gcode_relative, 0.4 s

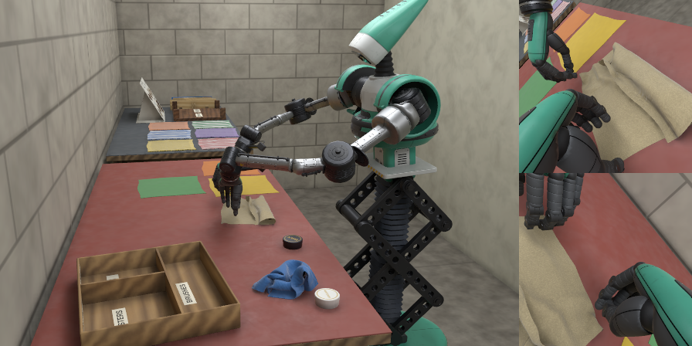R 558 -122 52, 1 0 -100, 91 41 1, 0, tips 16 59 115, 23 54 123, 5 47 116, -14 72 123, -29 77 110. L 557 76 50, 1 0 -100, 15 99 0, 52, tips 15 -14 124, 21 -80 126, 4 -80 126, -13 -81 122, -28 -82 109. Base. Camera 742 1686 641, -16 -95 -28, -99 16 0

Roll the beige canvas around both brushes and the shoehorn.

T1 G91 G1 X1.2 Y-1.1 Z3.9 A-0.1 B-0.1 C12.9 S52.0
T1 M100 (thumb) 0.0 -4.5 -0.6
T1 M100 (index) -0.4 2.0 -0.2
T1 M100 (middle) -0.6 1.0 0.0
T1 M100 (ring) 0.7 4.7 -0.4
T1 M100 (little) 0.4 1.6 -0.4
T2 G91 G1 X6.7 Y-1.3 Z-1.3 A0.0 B0.1 C1.7 S52.1
